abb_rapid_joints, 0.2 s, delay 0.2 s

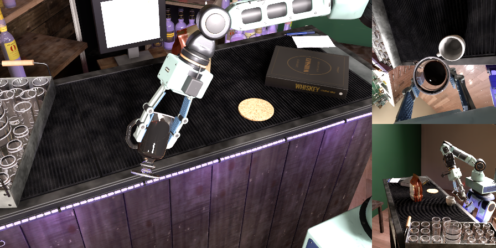R joints -148 -64 -92 106 -47 52 -114, 435 333 98, -9 55 -83, -5 -84 -54, 65. Torso joints 432. Camera -202 554 687, 70 -33 -64, -43 -90 -1
MoveAbsJ [-148.2,-64.4,-91.9,106.1,-46.7,52.4,-114.3], vmax, fine, tool0;
g_MoveTo 65.2;
Set_torso [431.9];

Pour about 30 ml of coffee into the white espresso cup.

MoveAbsJ [-146.2,-71.8,-91.1,104.2,-43.2,53.3,-118.7], vmax, fine, tool0;
g_MoveTo 55.4;
